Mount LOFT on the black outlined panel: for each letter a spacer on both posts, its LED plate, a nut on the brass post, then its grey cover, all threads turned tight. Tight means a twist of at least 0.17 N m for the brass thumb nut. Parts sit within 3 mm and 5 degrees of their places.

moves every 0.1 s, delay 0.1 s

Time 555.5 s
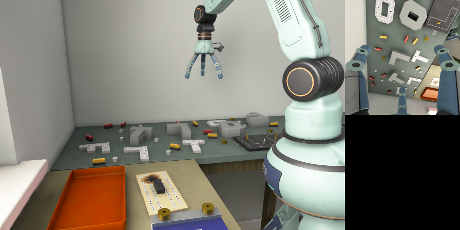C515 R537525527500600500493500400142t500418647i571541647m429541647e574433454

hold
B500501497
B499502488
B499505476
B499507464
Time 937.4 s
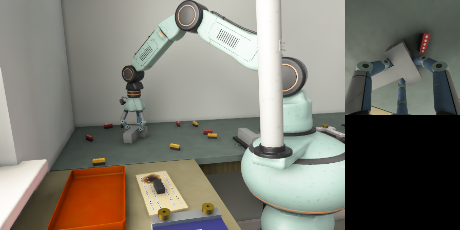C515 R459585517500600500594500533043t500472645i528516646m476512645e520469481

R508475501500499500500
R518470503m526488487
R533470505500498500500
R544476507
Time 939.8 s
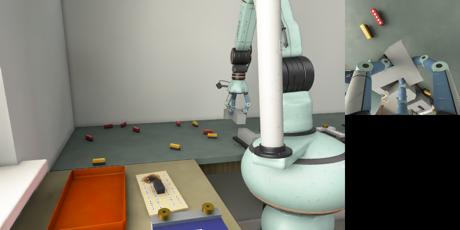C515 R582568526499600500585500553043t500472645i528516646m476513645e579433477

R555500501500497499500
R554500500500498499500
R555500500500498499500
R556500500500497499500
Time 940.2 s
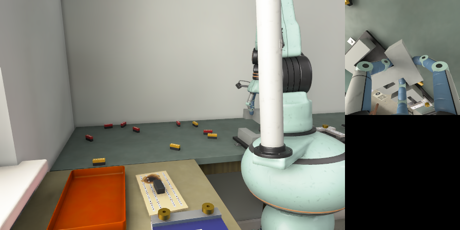C515 R608568526499600500583500556043t500472645i528516646m476513645e588433479

R556501500500497499500
R554501499500497499500
R554500498
R555500498500498499500
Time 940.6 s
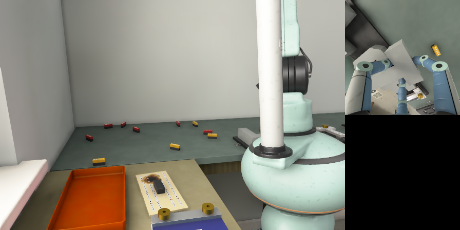C515 R629568525499600500581500559043t500472645i528516646m476513645e600436482

R556500498500497499500
R555500498499497499500
R554500497499497499500
R554501497500497499500
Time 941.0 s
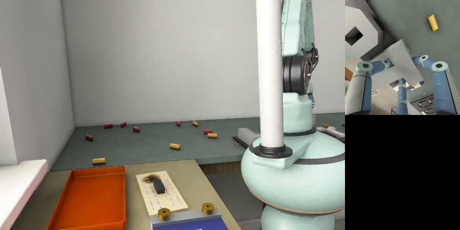C515 R656568523499600500578501563043t500472645i528516646m477513645e613440484

R554503496500497499500
R550505496
R541507496500499499500
R528508498500499499500t500519492m527491487
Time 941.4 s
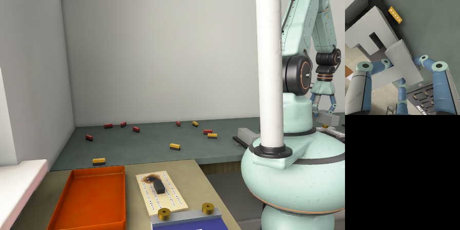C515 R675569521499600500576501565043t500472645i528516646m477513645e625446486

R517509499500499499500
R507507500
R502503500
hold
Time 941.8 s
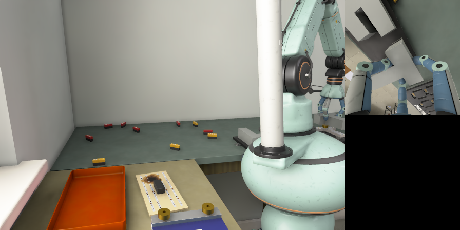C515 R681573520500600500575500566043t500472645i528516646m477513645e629449487

hold
R500502499501500500500
R500506499501500501500
R500508499
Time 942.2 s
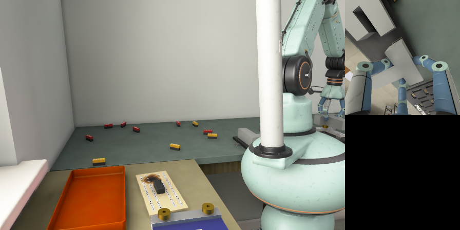C515 R681574520500600501575500566043t500472645i528516646m477513645e630449487

R501509500
R500509500
R500509500
R500508500
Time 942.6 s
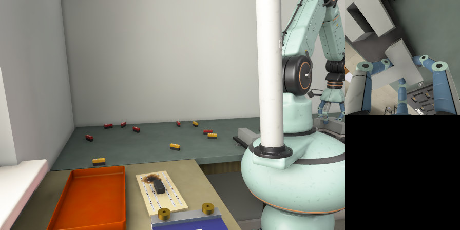C515 R682578520499600501575500566043t500472645i528516646m477513645e632451488

R500508500
R500511500i469484484
R500514500
R500515500
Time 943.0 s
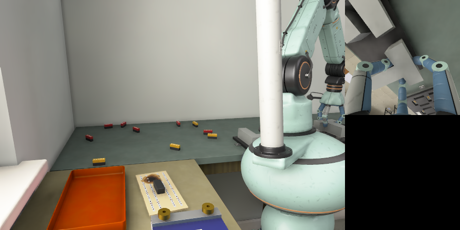C515 R681582520499600501575500566042t500472645i528517646m477513645e633453489

R500514500
R500512500
R500508500
R500508500t500519492i471483485m525486487
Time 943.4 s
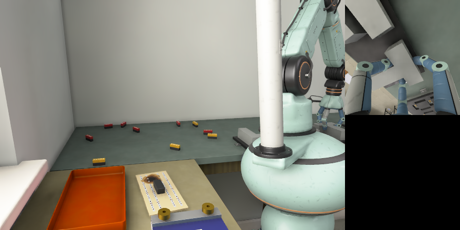C515 R682584520500600501575500566042t500472645i528516646m476513644e634454490

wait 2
R500506500t500510497i484491495m513493495
R500505500t500501500i500500501m501500500
R500503500t500498500i502501500m499501500
R500501500t500496500i503502500m497502500
R500496500t500492501i505504500m492505501
R499490500t500490501i506504500m490507501
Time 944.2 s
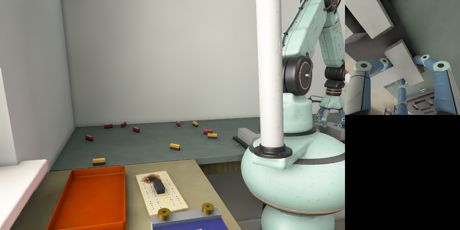C515 R682584520499600501575500566052t500467645i532519646m472515645e634454490

R499483500i503501500m492506501
R500477500t500497501m496503501
R500469500
R500464500
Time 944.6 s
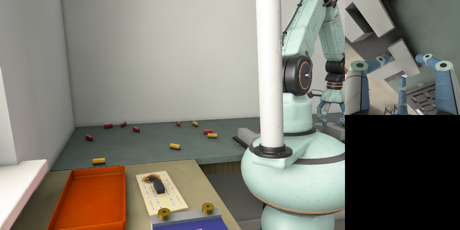C515 R681574520499600501575500566065t500460647i536520646m465520646e630449487

R500465500
R500471500
R501481500
R501489500
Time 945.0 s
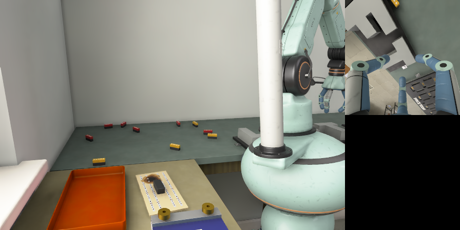C515 R682561520500600501575500566065t500460647i536520646m465520647e625443482

R500495500
hold
hold
hold
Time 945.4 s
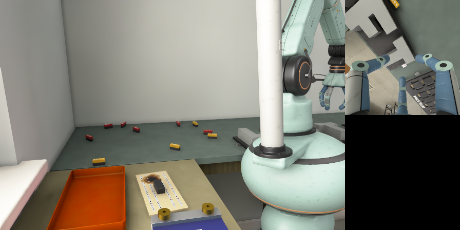C515 R682560520499600501575500566065t500460647i536520646m465520647e624443482

hold
hold
hold
hold
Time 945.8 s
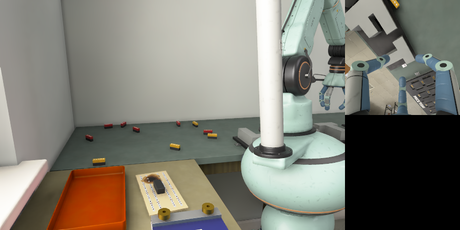C515 R682560520499600501575500566065t500460647i536520646m465520647e624443482

hold
hold
hold
hold
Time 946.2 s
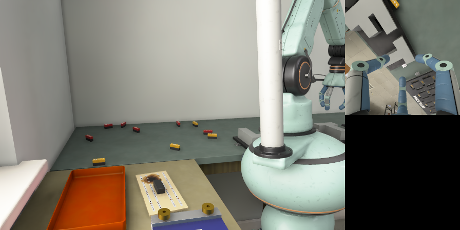C515 R682560520499600501575500566065t500460647i536520646m465520647e624443482

done
